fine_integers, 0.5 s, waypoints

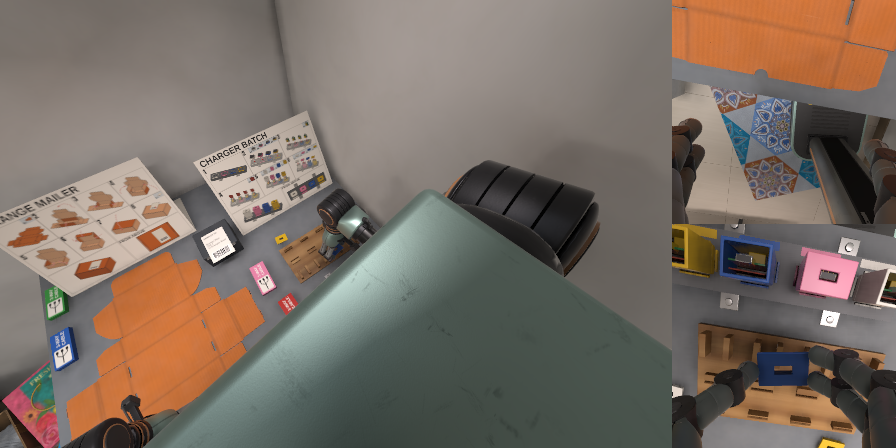R 335 -273 102, 0 0 -100, -9 100 0, 39, tips 0 -29 145, 12 28 146, -12 27 146. L 251 268 141, 0 0 -100, 0 -100 0, 126, tips 0 75 145, 12 -74 147, -12 -74 147. Base. Camera 104 -51 816, 36 -35 -87, -69 -72 0
33472,-27303,10227,-1468,31358,23,3909,0,-2902,14501,1151,2779,14625,-1151,2654,14604,25148,26776,14076,-31401,6,39,12610,0,7514,14544,1152,-7407,14654,-1151,-7407,14654,0,0,0

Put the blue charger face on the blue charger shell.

33447,-27281,10251,-1460,31360,29,2455,0,-2614,14444,1151,2597,14564,-1152,2481,14560,25090,26767,14087,-31393,5,45,12610,0,7516,14543,1152,-7410,14652,-1151,-7410,14652,-1199,1458,-1128
